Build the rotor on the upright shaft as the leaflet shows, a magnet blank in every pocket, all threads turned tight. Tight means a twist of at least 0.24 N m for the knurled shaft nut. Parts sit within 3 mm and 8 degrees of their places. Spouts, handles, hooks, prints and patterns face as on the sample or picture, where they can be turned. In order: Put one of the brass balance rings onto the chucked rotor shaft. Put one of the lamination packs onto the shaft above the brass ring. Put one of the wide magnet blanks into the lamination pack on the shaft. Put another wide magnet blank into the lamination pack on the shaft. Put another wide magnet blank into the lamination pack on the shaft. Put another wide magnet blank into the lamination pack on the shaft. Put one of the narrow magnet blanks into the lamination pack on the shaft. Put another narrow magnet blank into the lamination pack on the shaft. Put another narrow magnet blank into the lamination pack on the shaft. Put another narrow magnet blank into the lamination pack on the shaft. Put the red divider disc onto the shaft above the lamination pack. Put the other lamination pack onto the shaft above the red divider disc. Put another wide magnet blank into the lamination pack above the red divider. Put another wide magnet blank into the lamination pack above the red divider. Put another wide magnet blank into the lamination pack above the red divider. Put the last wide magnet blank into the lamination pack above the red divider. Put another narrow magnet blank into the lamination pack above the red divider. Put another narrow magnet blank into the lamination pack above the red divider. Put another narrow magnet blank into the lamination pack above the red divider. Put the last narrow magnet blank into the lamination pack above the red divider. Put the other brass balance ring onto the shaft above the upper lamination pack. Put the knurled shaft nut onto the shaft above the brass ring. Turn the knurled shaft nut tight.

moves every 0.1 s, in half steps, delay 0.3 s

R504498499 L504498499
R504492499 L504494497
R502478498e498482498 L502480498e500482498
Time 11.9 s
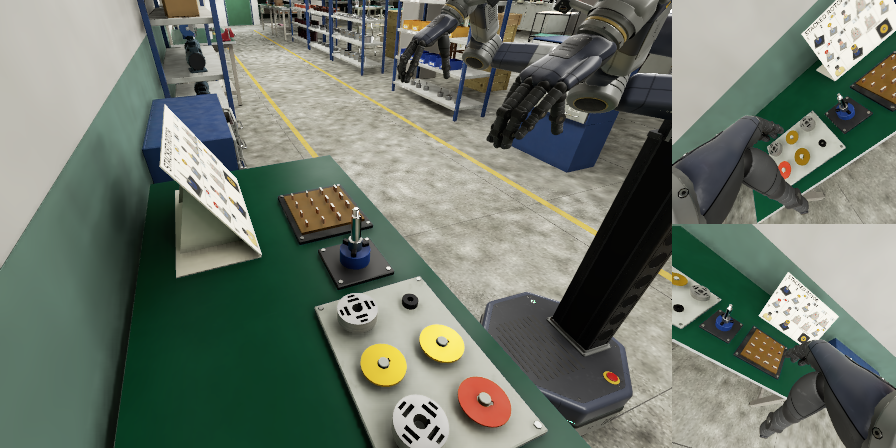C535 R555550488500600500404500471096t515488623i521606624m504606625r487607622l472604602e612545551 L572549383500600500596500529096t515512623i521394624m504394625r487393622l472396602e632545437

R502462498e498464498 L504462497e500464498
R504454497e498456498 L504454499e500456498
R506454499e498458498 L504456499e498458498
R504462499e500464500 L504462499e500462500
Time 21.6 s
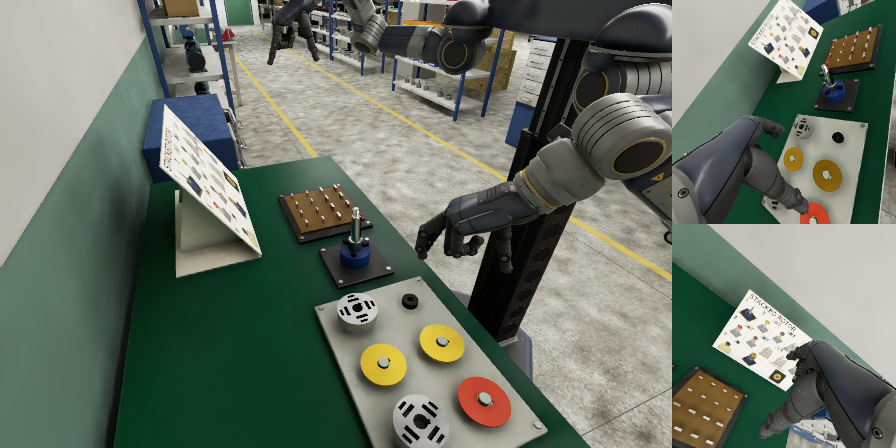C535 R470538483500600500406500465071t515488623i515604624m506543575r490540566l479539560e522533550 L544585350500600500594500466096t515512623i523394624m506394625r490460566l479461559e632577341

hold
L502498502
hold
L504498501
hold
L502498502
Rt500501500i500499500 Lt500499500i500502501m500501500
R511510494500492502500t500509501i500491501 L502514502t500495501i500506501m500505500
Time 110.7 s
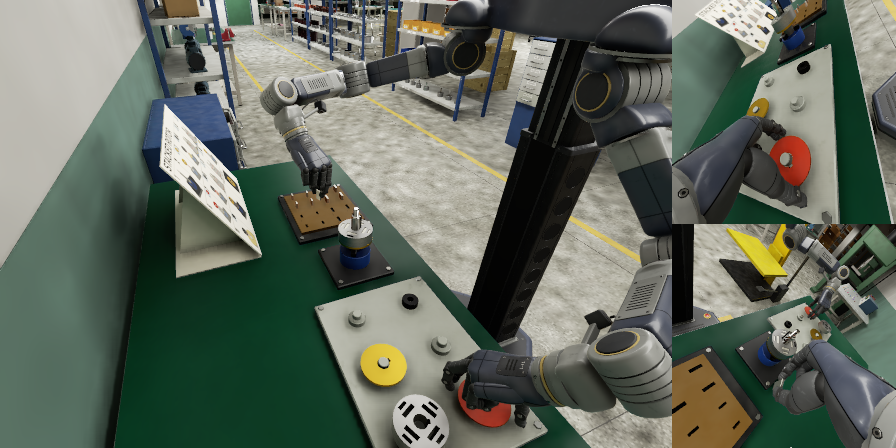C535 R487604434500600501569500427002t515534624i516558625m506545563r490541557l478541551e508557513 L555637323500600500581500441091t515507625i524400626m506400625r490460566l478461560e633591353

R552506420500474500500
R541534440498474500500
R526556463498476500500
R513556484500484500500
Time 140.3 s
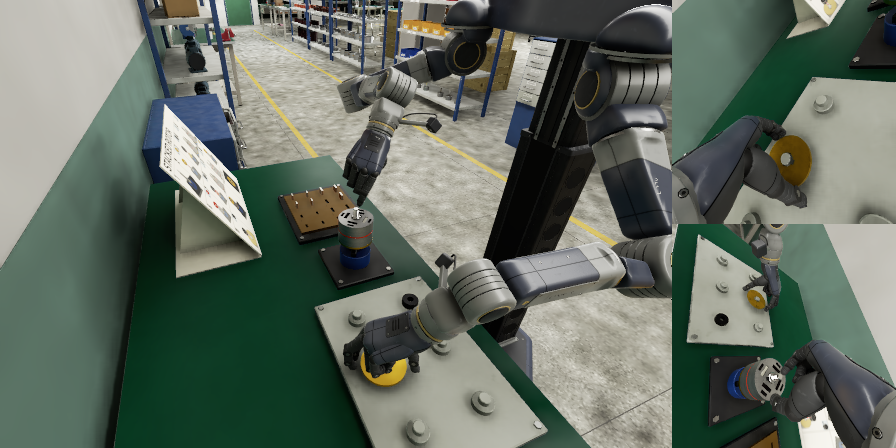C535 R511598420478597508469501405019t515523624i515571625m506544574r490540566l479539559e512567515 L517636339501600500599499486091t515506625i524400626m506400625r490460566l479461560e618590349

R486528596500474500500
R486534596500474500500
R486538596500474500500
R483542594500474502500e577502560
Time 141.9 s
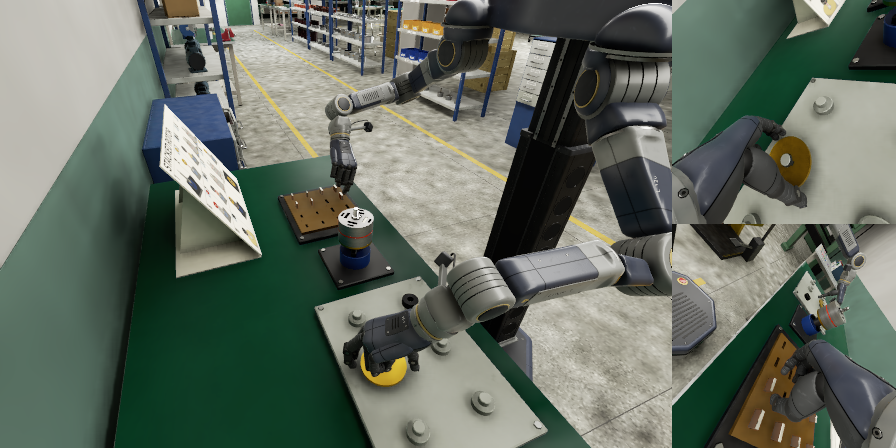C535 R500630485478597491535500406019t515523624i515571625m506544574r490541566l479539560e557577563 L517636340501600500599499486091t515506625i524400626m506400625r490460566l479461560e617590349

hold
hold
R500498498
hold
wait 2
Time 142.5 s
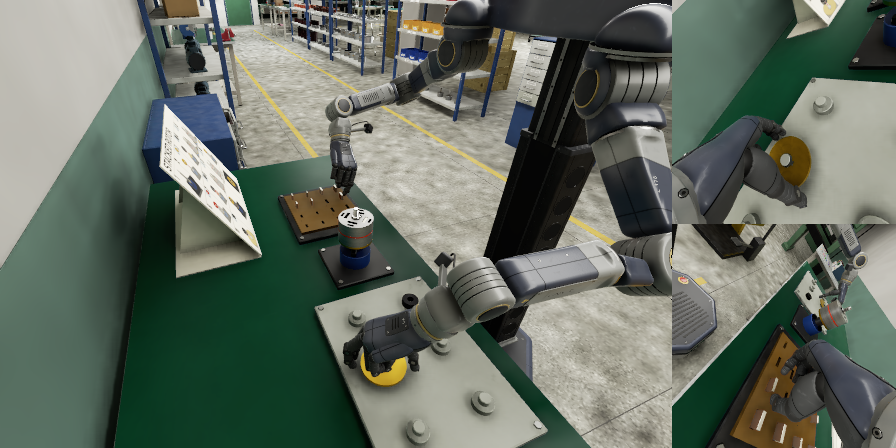C535 R500631485478597492535500406019t515523624i515571625m506544574r490541566l479539560e557577563 L517636340501600500599499486091t515506625i524400626m506400625r490460566l479461560e617590349

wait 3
R502514502
R502528502t500502500i500497500
R504526499t500503500i500496500
R504516499
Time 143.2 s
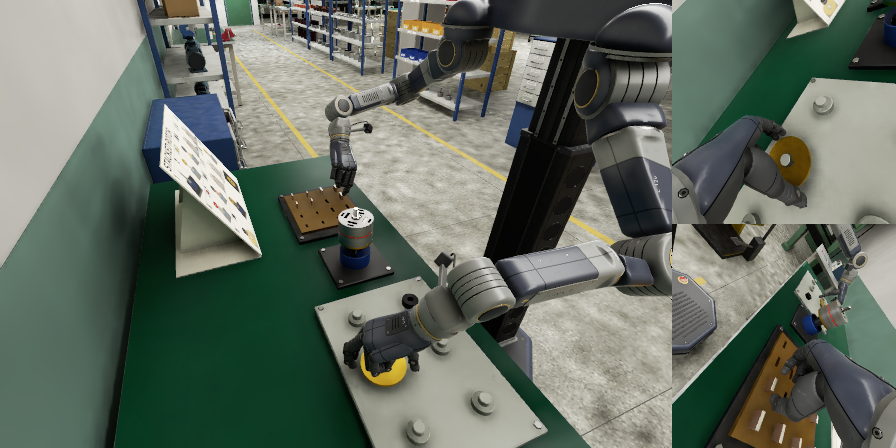C535 R500630485478597492535500406019t515523624i515571625m506544574r490541566l479539560e556577563 L517636340501600500599499486091t515506625i524400626m506400625r490460566l479461560e618590349

R502508502t500503500i500496500
Ri500496500
Rt500502500i500496500
Rt500502501
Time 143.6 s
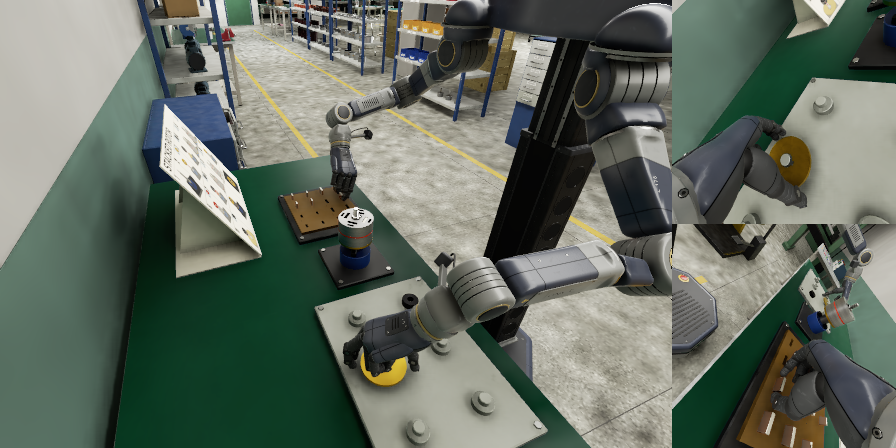C535 R500636485478597492535500406015t515526624i515568625m506544574r490540566l479539560e557579561 L517636340501600500599499486091t515506625i524400626m506400625r490460566l479461560e617590349

Rt500503501
R500498500t500501500i500497499
R500488500t500506498i501491498m500500498r500500498l500500498
R502474500t501511496i502487496m500500497r500500497
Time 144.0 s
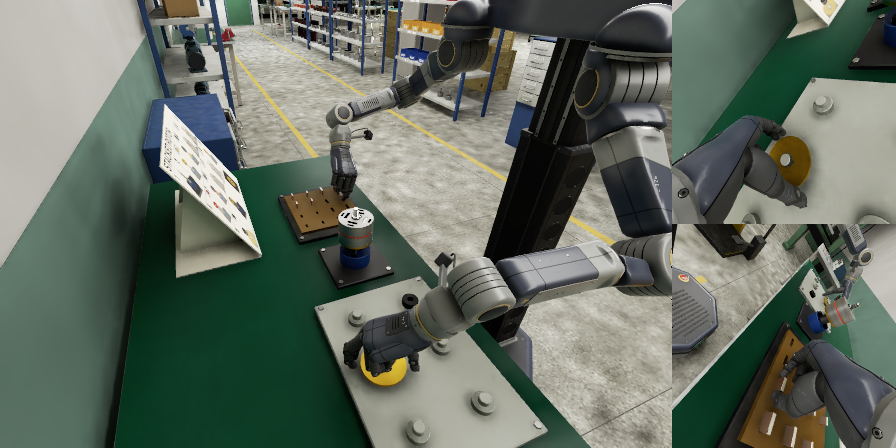C535 R500636485478597492535500406011t515528624i515565625m506544574r490541566l479539560e557579561 L517636340501600500599499486091t515506625i524400626m506400625r490460566l479461560e617590349

R503452493500504500500t500506498i501493498m500500497r500500497l501500497e489480510
R503436481500512500500t500504499i500496499m500500497r500500497e486476511
R504430453500522500500m500500497r500500497l500500498e474478502
R506430426500528500500m500500497r500500497l500500498e456482491
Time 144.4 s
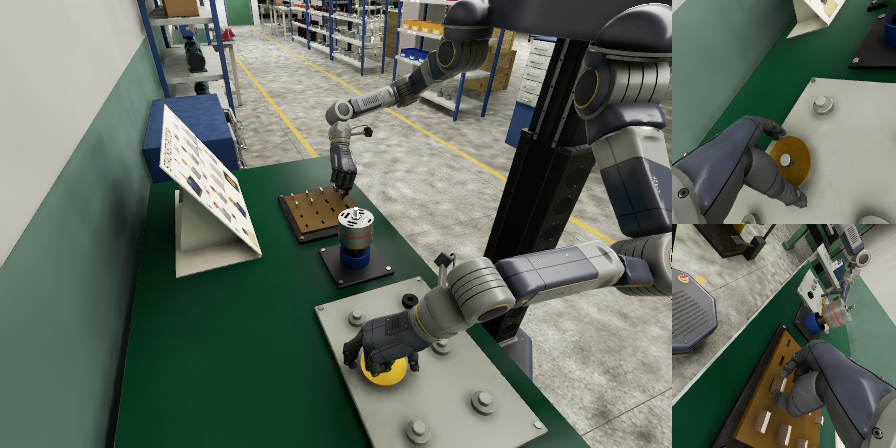C535 R500632485478597492535500406009t515529624i516562625m506544572r490540564l479539558e557578562 L517636340501600500599499486091t515506625i524400626m506400625r490460566l479461560e617590349

R505438410500530500500t500507499i501494499m500500497r500500497l500500498e440484480
R506446402498532500500e427488466
R505452398498534500500m500500497r500501498l500501498
R507456397500534500500i501493498m500501498
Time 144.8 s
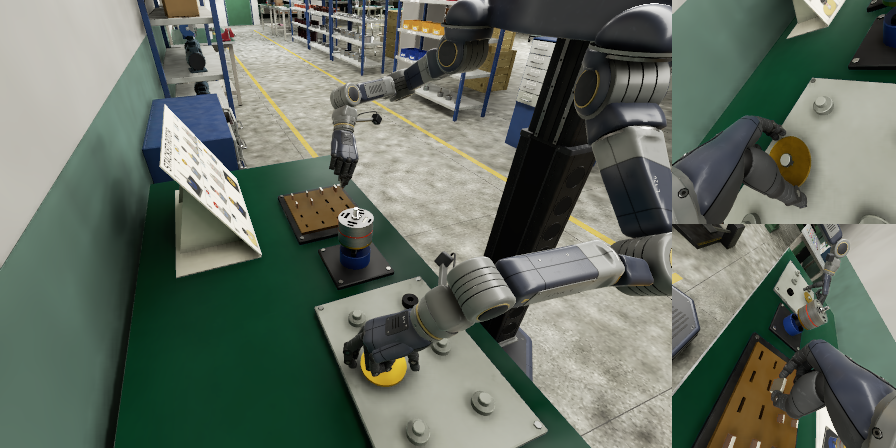C535 R501619475477597495522501402010t515528624i515563625m506544568r490540561l479539555e551574562 L517636340501600500599499486091t515506625i524400626m506400625r490460566l479461560e617590349

R507460395500532500500m500501498l500501499
R506466393498532500500t501504499i501495499r499501499l500501499
R506470393498534500500t500503499i500497499m500500501r500501500l500501500
R506474393498534500500m500499502r500500501l500500501
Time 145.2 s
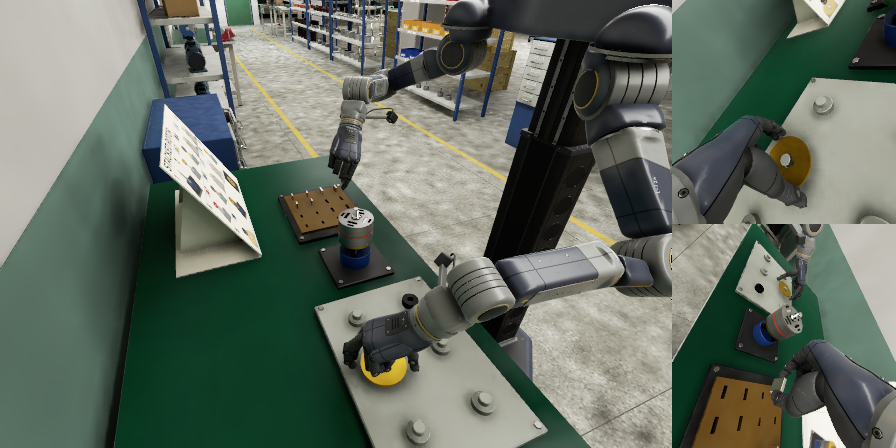C535 R501607451476597502495501400010t515529624i515563625m507544565r490541558l479540553e534571552 L517636340501600500599499486091t515506625i524400626m506400625r490460566l479461560e617590349

R507480397498530502500m500499503r500500502l501499502e445484377
R507490408500526502500t501505499i501495499e461482387
R506506436500520500500t501508498i501493498m500501500e481496424
R505518467498512500500t501507498m500501498r500501499l500501499
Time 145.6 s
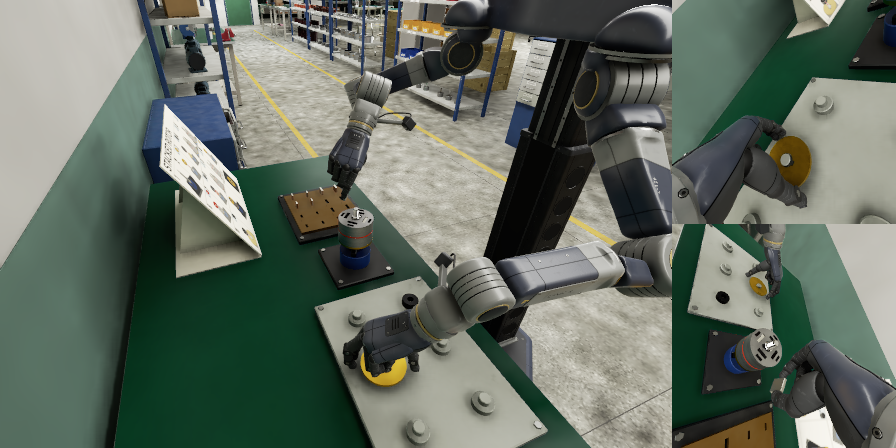C535 R502601428477597507471500404010t515528624i515563625m507544566r490541558l478541553e517570528 L517636340501600500599499486091t515506625i524400626m506400625r490460566l479461560e618590349

R503516491i501494498r500501498l500501498
hold
hold
Rt500506499
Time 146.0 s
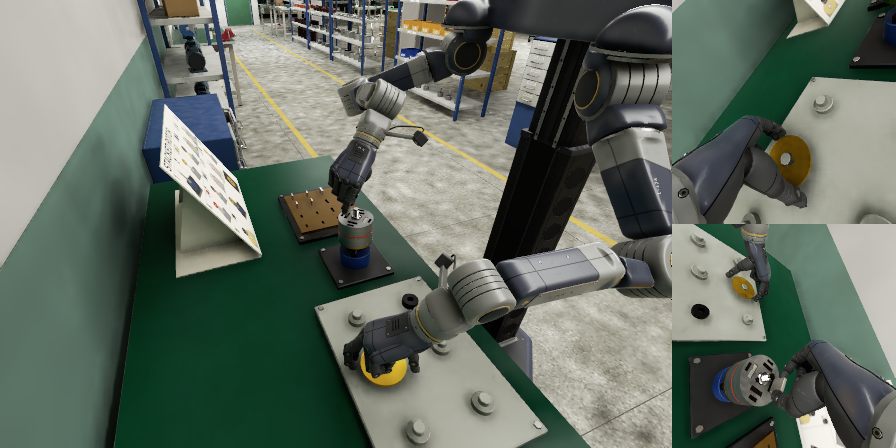C535 R503603415478597510459500409010t515529624i515563625m507545565r490542559l479541553e512569511 L517636340501600500599499486091t515506625i524400626m506400625r490460566l479461560e618590349

hold
hold
hold
R503498504
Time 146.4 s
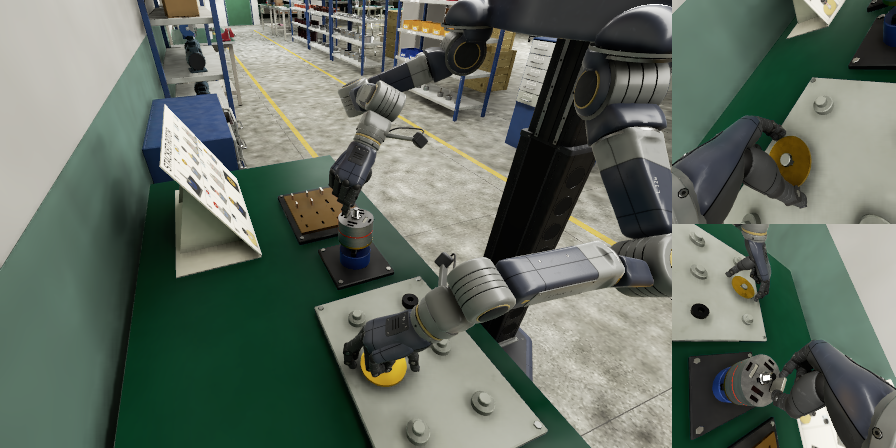C535 R503604415478597510459500409010t515529624i516563625m507545565r490542558l478541552e512569511 L517636340501600500599499486091t515506625i524400626m506400625r490460566l479461560e618590349

hold
hold
hold
hold
hold
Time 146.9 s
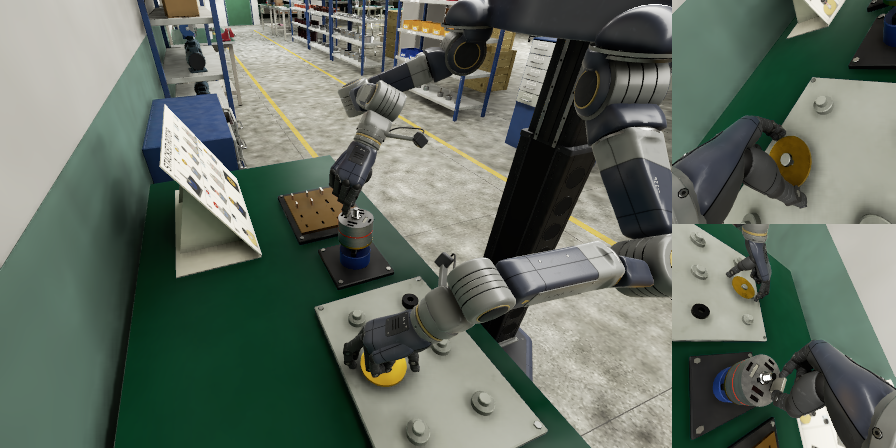C535 R503604416478597510459500409010t515529624i516563625m507545565r490542558l478541552e512569511 L517636340501600500599499486091t515506625i524400626m506400625r490460566l479461560e618590349

hold
R500502500503502504500
R500502498505504507500
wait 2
R503502504
R503504504
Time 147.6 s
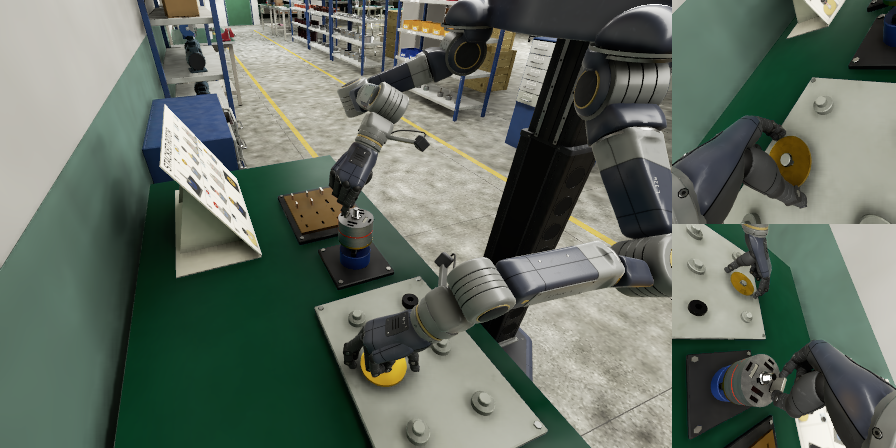C535 R503604415475596513458501409010t515529624i516563625m507545565r490542558l478541552e512569509 L517636340501600500599499486091t515506625i524400626m506400625r490460566l479461560e618590349

R502506502
R500506502
R502504502
hold
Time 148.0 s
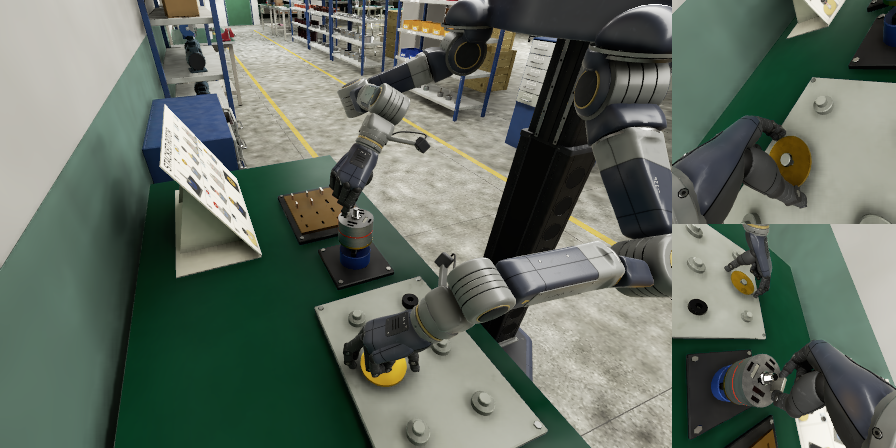C535 R503605415475596513458501409010t515529624i516563625m507545565r490542558l478541552e512569509 L517636340501600500599499486091t515506625i524400626m506400625r490460566l479461560e618590349

hold
hold
R500502502
R500504502t501505499i500495499
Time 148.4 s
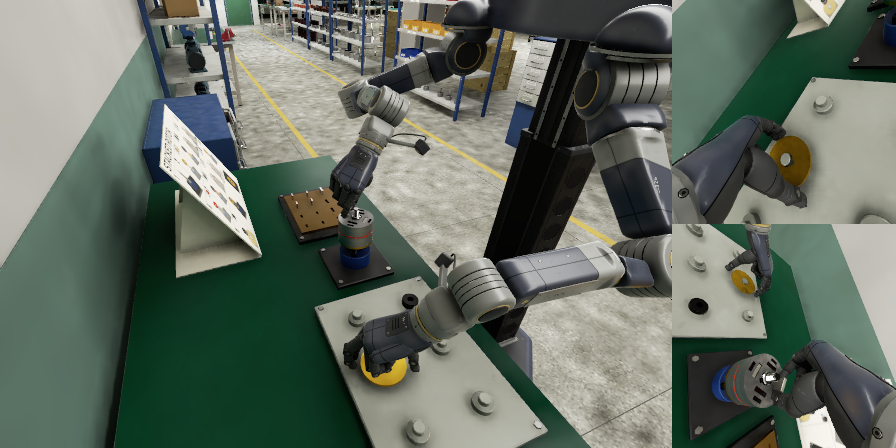C535 R503606415475596513458501409010t515529624i516563625m507545565r490542558l478541552e512570509 L517636340501600500599499486091t515506625i524400626m506400625r490460566l479461560e618590349

Rt500502500i500499500
R501500504t500499500i500501500
Rt500498500i500502500
R502500502t500497500i500503500
Rt500496500i500505500
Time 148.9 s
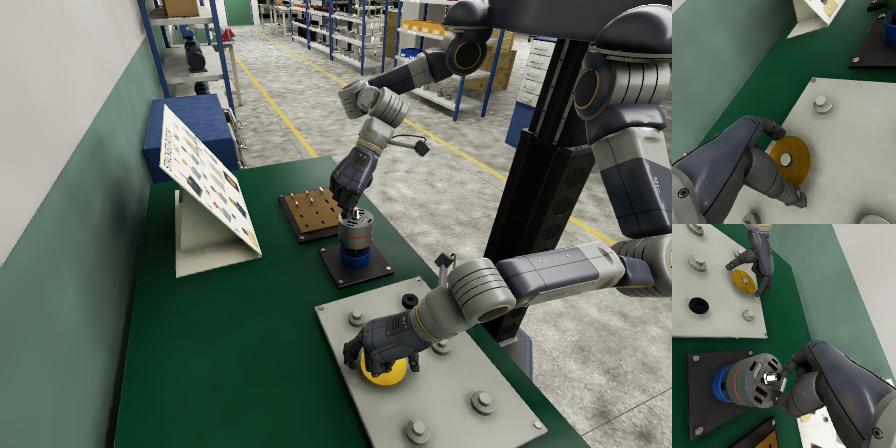C535 R503606415475596513458501409011t515528624i515563625m507545565r490542558l478541552e512570509 L517636340501600500599499486091t515506625i524400626m506400625r490460566l479461560e618590349

Ri500506500m500499503r500498503l500499503
Ri500507500m500499505r500498504l500499504
Rt500499500m500500506r500497504l500499503
Rt500499500i499504501m500500506r500498503
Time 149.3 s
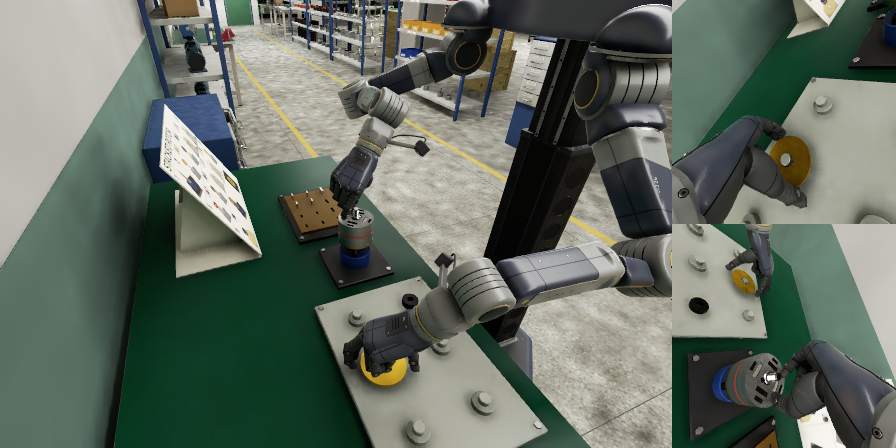C535 R503606415475596513458501409015t515525624i515566625m507545565r490542558l478541552e512570509 L517636340501600500599499486091t515506625i524400626m506400625r490460566l479461560e618590349

Rr500500502l500500502
Rr500500502
R499496504
R495484519500496500500r500500502l500500501
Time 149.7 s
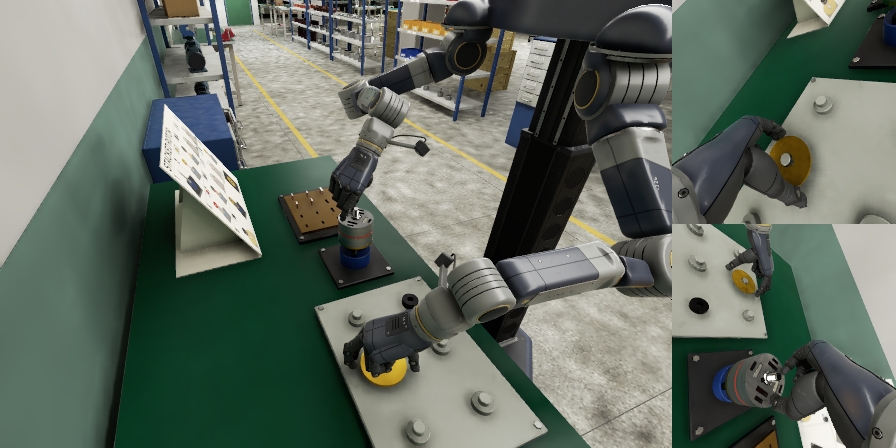C535 R503606415475596513458501409020t515523624i515572625m507544572r490539562l478540556e512570509 L517636340501600500599499486091t515506625i524400626m506400625r490460566l479461560e618590349

R492472540500488500500i500499500r500501502l501499502
R486482571500480500500i500498499e512490583
R480502597500474498500e531498614
R477516607500472498500i500499500e549506624
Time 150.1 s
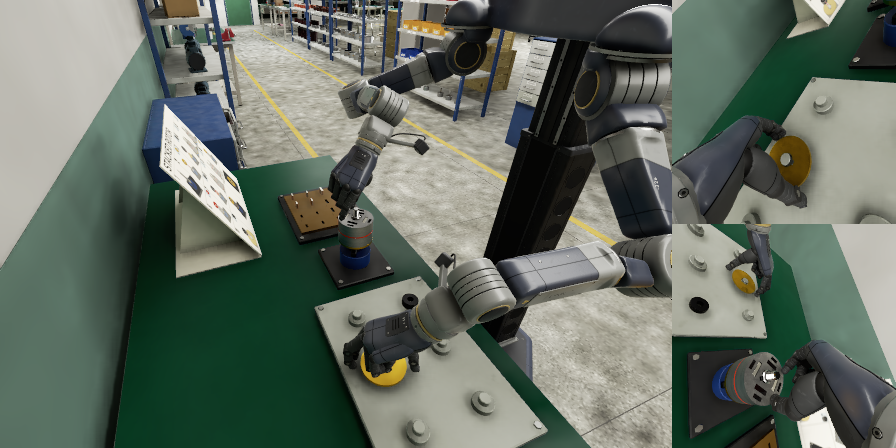C535 R502605417475596512459501409021t515523624i515574626m507544574r490539565l478540558e512570511 L517636340501600500599499486091t515506625i524400626m506400625r490460566l479461560e618590349

R478522609500472498500e562504617
R477524607500470498500i500499500e569498606
R477526605500470498500
R475530606500470498500
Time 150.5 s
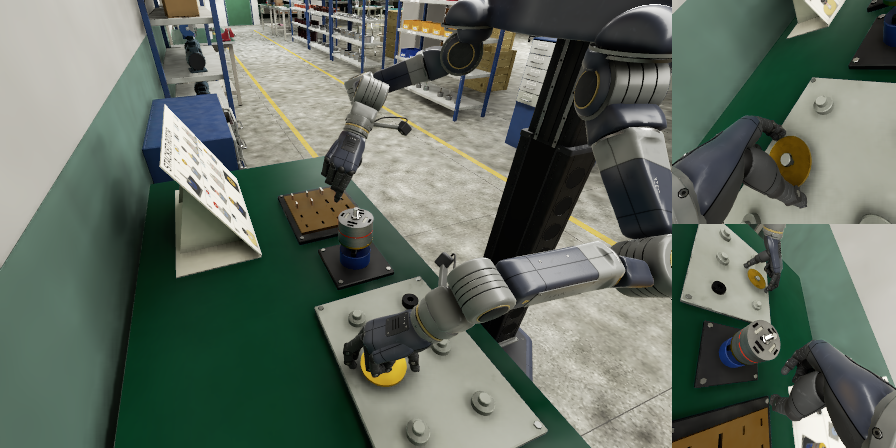C535 R498604435474596508475501403020t515523624i515572625m507544574r490540566l479539559e519569533 L517636340501600500599499486091t515506625i524400626m506400625r490460566l479461560e618590349

R475532606500470498500
R477534603500470498500
R477538603502470498500
R478542599502470500500e536508518
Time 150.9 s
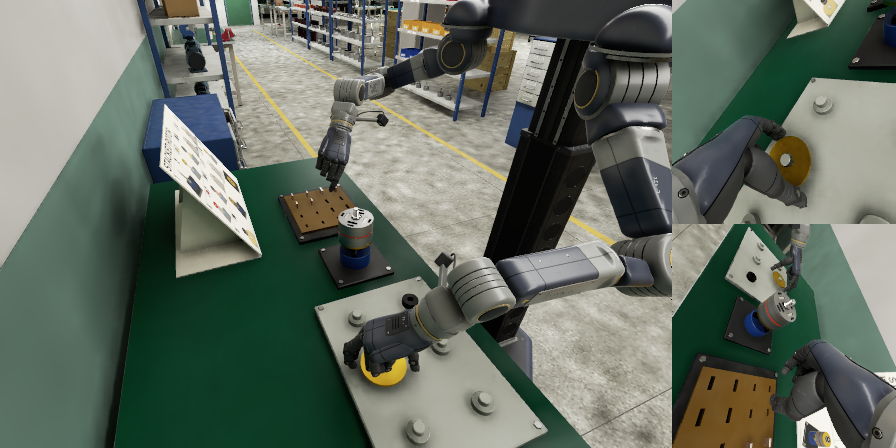C535 R493610457474597501497500400020t515523624i515571625m507544574r490540566l479539559e534569554 L517636340501600500599499486091t515506625i524400626m506400625r490460566l479461560e618590349

R479544593500470500500e524506512
R483546578500474500500
R488546561500478500500
R494540536502486500500
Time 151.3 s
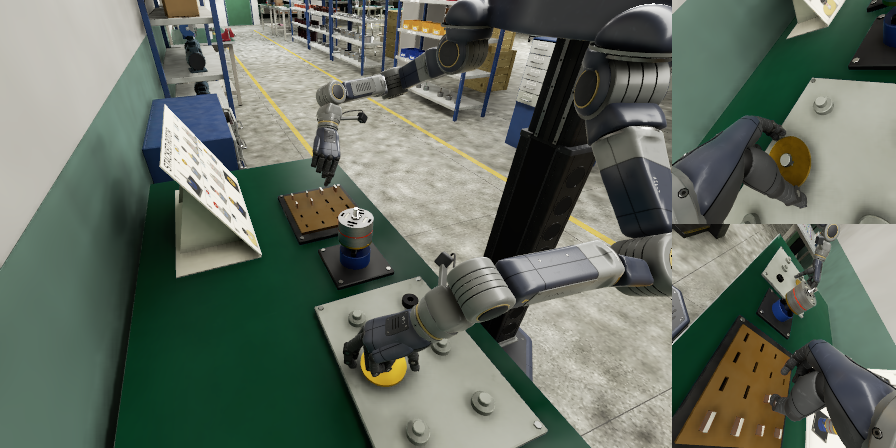C535 R488619479476597496519500402020t515523624i515571625m507544574r490540566l479539559e546571561 L517636340501600500599499486091t515506625i524400626m506400625r490460566l479461560e618590349

R498530514502492500500
R501516504
hold
hold
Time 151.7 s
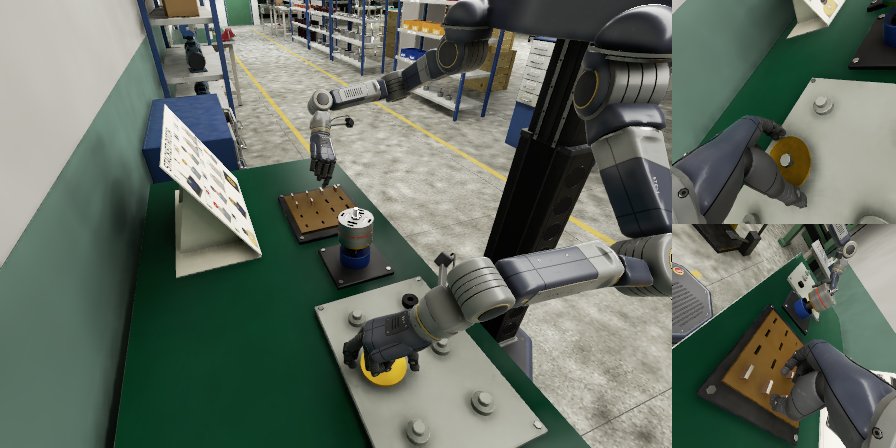C535 R484629493477597491534499406020t515523624i515571625m507544574r490540566l479539559e548574561 L517636340501600500599499486091t515506625i524400626m506400625r490460566l479461560e618590349

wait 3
R502498498
hold
hold
R502498500
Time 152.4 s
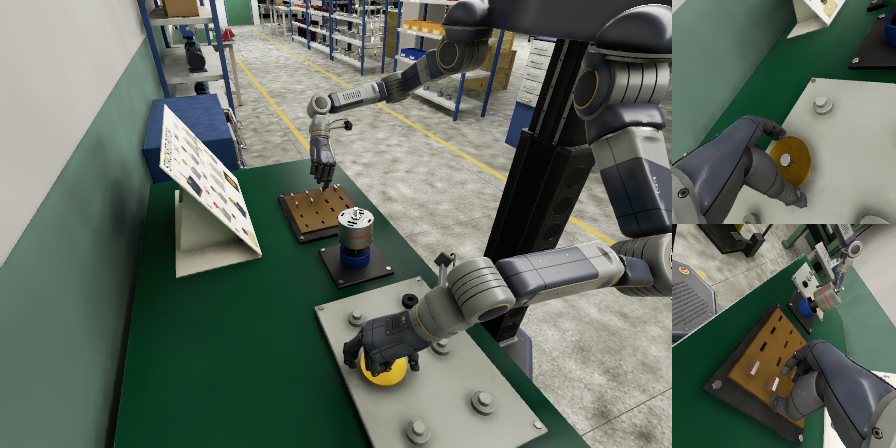C535 R484631493477597492536500407020t515523624i515571625m507544574r490540566l479539559e548575560 L517636340501600500599499486091t515506625i524400626m506400625r490460566l479461560e618590349

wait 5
R502514500
R500526500t500504500i500496500
R500524500
R502516502t500504500i500496500e495500497
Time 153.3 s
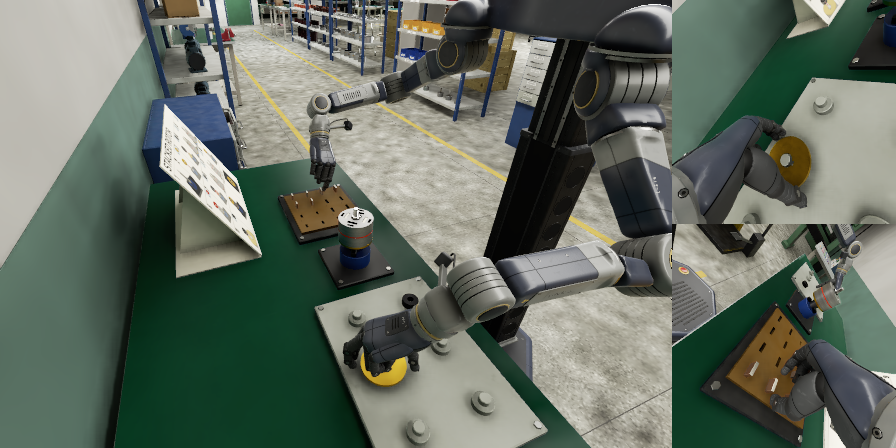C535 R484631493477597492536500407020t515523624i515571625m507544574r490540566l479539559e548575560 L517636340501600500599499486091t515506625i524400626m506400625r490460566l479461560e618590349

R502508502t500504500i500495500
R502502502t500499500i500499500
Rt501505499i501495499r500500499
Rt500509498i501491498m500500497r500500497l500500497
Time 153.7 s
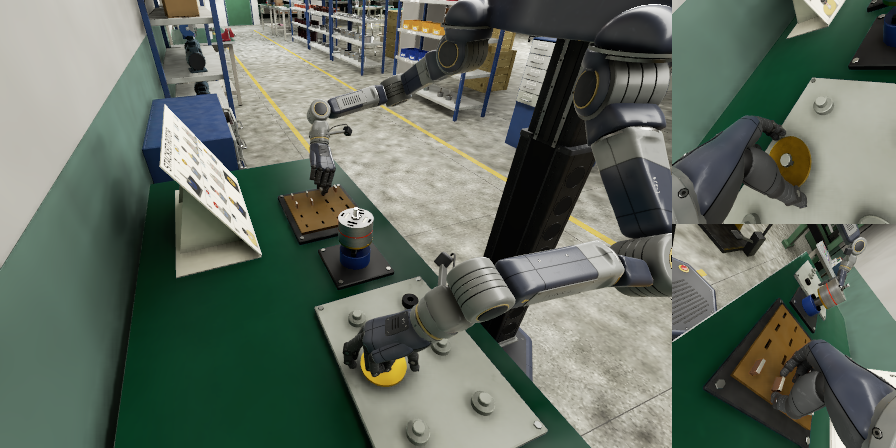C535 R484636493477597492536500407014t515527624i515567625m507544574r490540566l479539559e548577559 L517636340501600500599499486091t515506625i524400626m506400625r490460566l479461560e618590349

Rt501507499i501493499
R502496500m500500497r500500497
R502488500i501494498m500500497r500500497l501501498
R502474500500498500500t500508498i501493498m500500497r500500497l501501498
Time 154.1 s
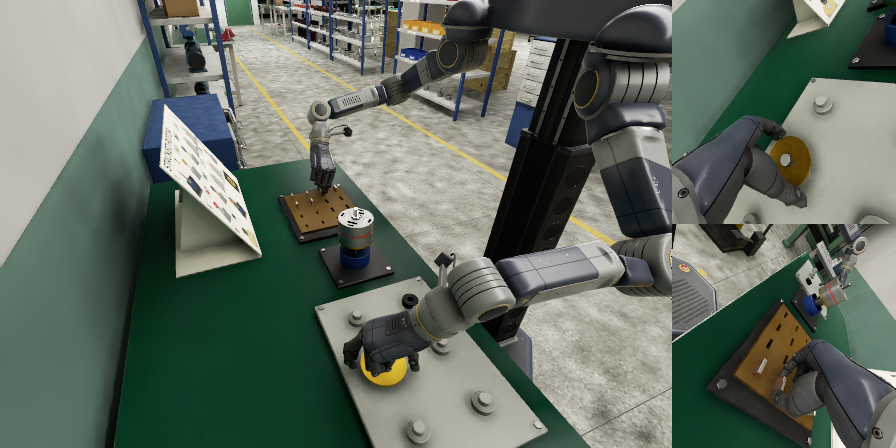C535 R484636493477597492536500407009t515530624i515564625m507544572r490540564l479539558e548576559 L517636340501600500599499486091t515506625i524400626m506400625r490460566l479461560e618590349

R503456493500494500500m500500497r500500497l500501498
R507444483500490500500
R517440457500482500500m500500497r499501498l500500498e467472497
R525440431500476500500e453470488
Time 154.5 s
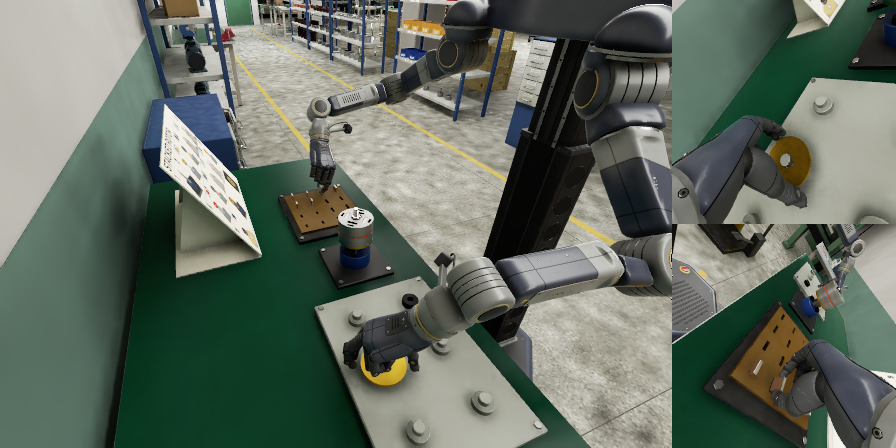C535 R484632492478597491537500407009t515529624i516563625m507544568r491540561l479540555e548576560 L517636340501600500599499486091t515506625i524400626m506400625r490460566l479461560e618590349

R530446416500474500500e447476476
R534452411500472500500m500501499r500501499l500501499e444480467
R535456409500472500500e440482457
R533460407500472500500e439482451
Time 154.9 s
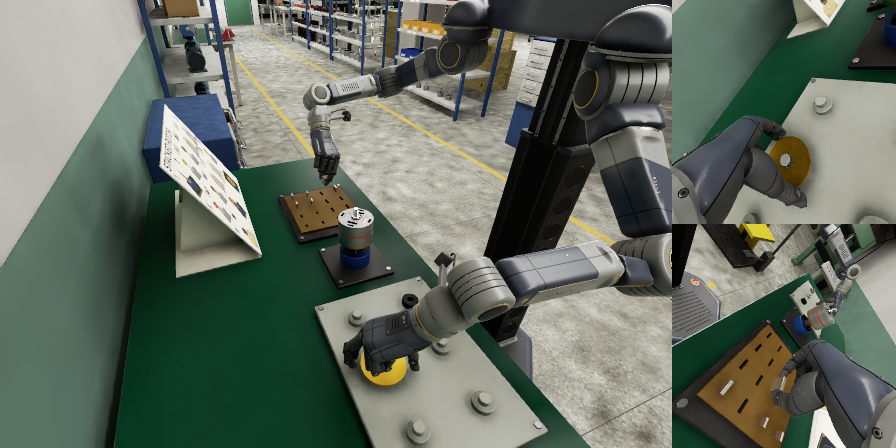C535 R488620481479597488550500413009t515530624i516563625m507544565r490540558l479540553e541570559 L517636340501600500599499486091t515506625i524400626m506400625r490460566l479461560e618590349

R533462407498472500500r500502499e437482442
R535466407498472498500e441482437
R535468405500472500500e441482427
R535470405500472500500e446484420
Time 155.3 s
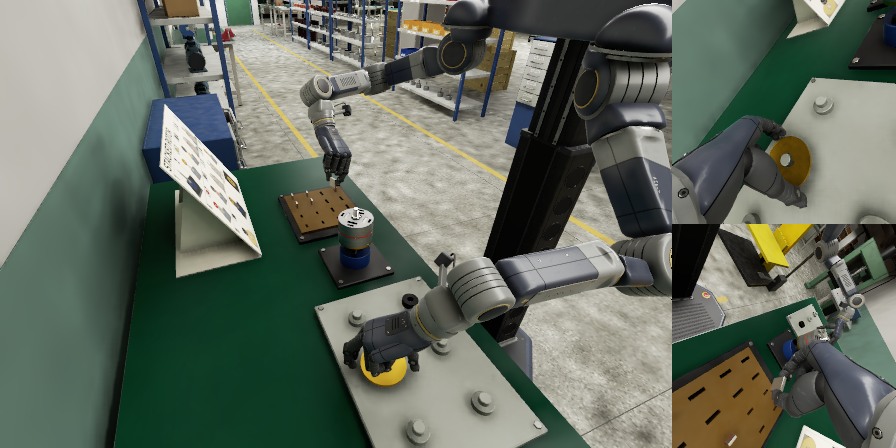C535 R495611461482597484567501426009t515530624i516563625m507545564r490541557l478541552e529566550 L517636340501600500599499486091t515506625i524400626m506400625r490460566l479461560e618590349

R535472405498474500500e451482413
R533476405498474500500t502508498i501492498m500500499e458482408
R533482409498474500500l500500499e466486404
R529490420500476500500t501509498i501491498r500500499e475488411
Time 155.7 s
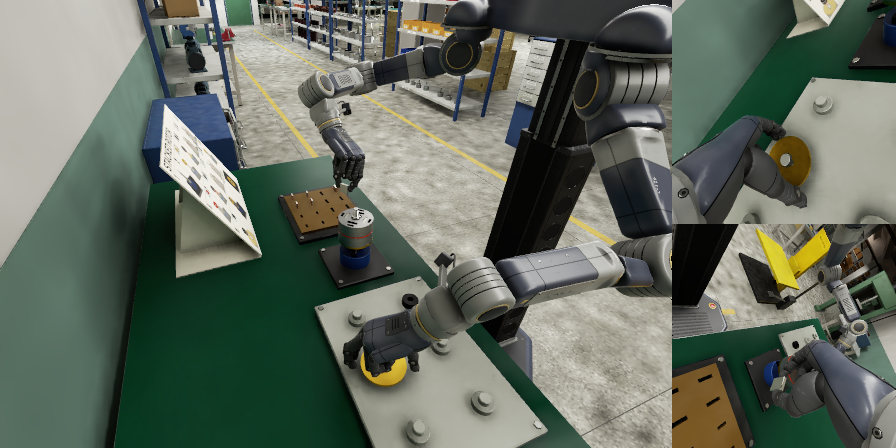C535 R503604440486597481581500441009t515530624i516563625m507545564r490543557l478541552e516561535 L517636340501600500599499486091t515506625i524400626m506400625r490460566l479461560e618590349

R522506448500484500500t500511497i501490497
R512518474498492500500
R505514493
R502504502t501510497
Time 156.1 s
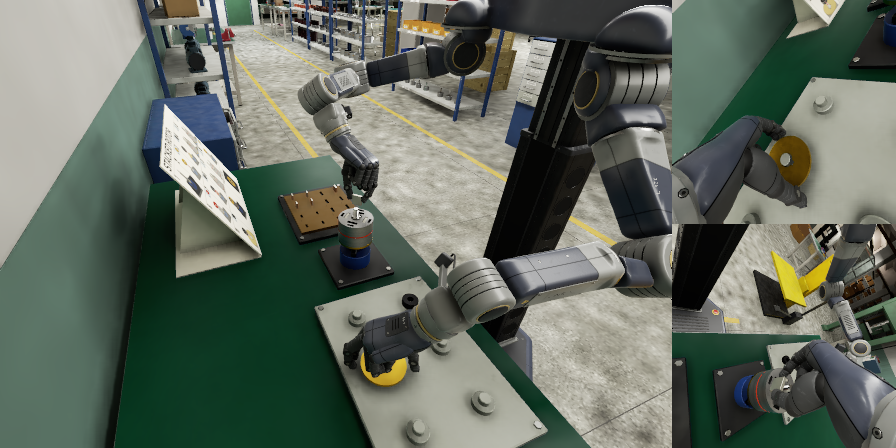C535 R509601421490597479590500457009t516530624i515563625m507545563r490543556l478541551e509558515 L517636340501600500599499486091t515506625i524400626m506400625r490460566l479461560e618590349

hold
hold
hold
hold
